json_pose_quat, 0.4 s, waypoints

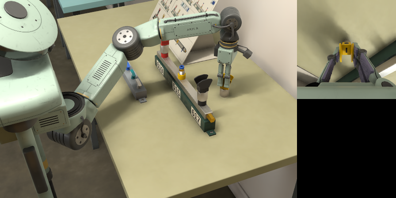R 832 51 74, 0 0 -100, -72 -70 0, 33. Base. Camera 170 -997 921, 25 75 -61, 94 -35 -5
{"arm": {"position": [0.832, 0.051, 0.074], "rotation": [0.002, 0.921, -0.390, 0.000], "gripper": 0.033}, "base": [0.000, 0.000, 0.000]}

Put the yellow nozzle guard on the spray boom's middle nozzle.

{"arm": {"gripper": 0.026}}
